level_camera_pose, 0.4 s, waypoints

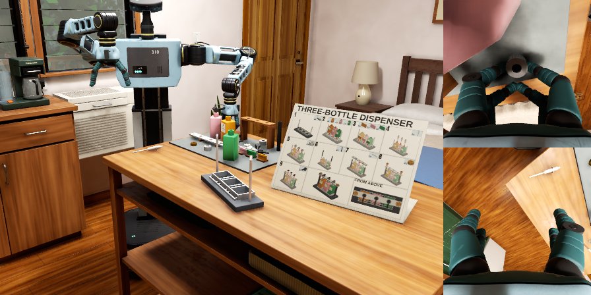R -419 239 1544, 0 100 0, 99 0 13, 112, tips 19 -66 131, 19 66 131, -19 66 131, -19 -66 131. L 43 525 1897, 0 100 0, -46 0 89, 24, tips 18 20 130, 19 -21 131, -19 -5 125, -19 5 125. Base. Camera 548, 0 31 95, 100 -1 0
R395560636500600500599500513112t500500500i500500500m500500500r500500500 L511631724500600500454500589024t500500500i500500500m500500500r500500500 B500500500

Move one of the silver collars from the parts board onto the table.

L511627724500600500454500589010t500478490i500535481m500516491r500485491
